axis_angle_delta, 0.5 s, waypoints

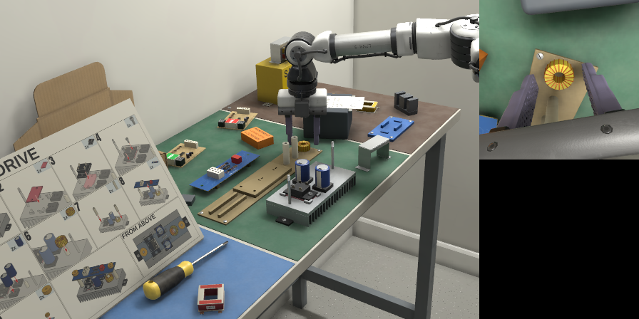R 839 68 31, 1 0 -100, -60 -80 -1, 50. Base. Camera -306 831 697, 79 -41 -46, -49 -87 -7

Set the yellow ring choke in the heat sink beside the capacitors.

position: 0.0 0.0 -1.0; rotation: -0.93 0.02 0.36 0.5; gripper: 2.9
